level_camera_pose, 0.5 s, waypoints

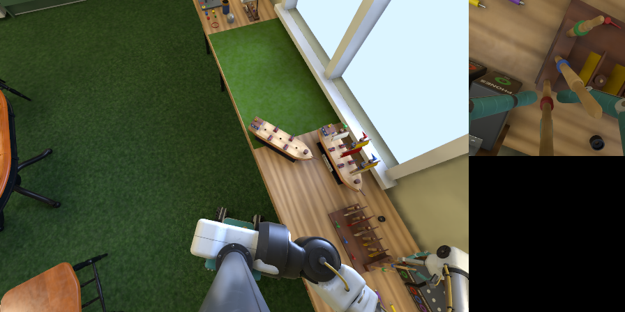R 751 1038 -100, 0 100 -1, -22 1 97, 28, tips 0 -20 199, 18 10 199, -18 10 199. Base. Camera 1192, -1 93 36, 100 1 0
R688759225500600499478501597028t500500500i500500500m500500500 B500500500

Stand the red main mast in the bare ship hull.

R688760225500600499478501597012t500508501i491495501m509495501
